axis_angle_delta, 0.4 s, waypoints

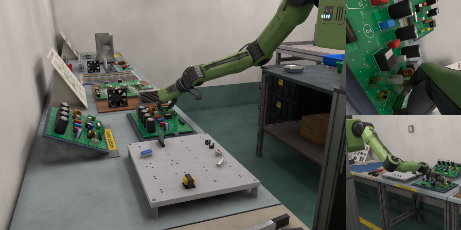R 429 -576 -7, -4 -66 -75, 100 -4 -2, 15, tips 16 25 124, 15 65 126, 7 45 63, -10 43 56. Base. Camera 840 677 414, -32 -89 -33, -94 34 -2

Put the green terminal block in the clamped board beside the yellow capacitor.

position: 0.0 0.0 -0.1; rotation: -0.74 -0.24 -0.63 0.2; gripper: 1.4; thumb: 0.0 -0.1 0.0; index: 0.0 0.1 0.0; middle: 0.0 -0.1 0.1; ring: 0.0 -0.1 0.1
base: 0.0 0.0 0.0
